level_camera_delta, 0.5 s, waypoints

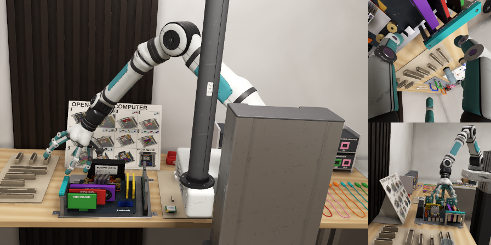R -380 649 1337, -51 86 -5, -85 -51 -8, 149, tips 0 -85 147, 77 -25 147, 48 66 147, -48 66 147, -78 -25 147. Base. Camera 805, 3 33 94, 100 -9 0

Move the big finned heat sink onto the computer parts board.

R531498515498533467467t500514500i481506500m489485500r512484500l519506500 B500500500
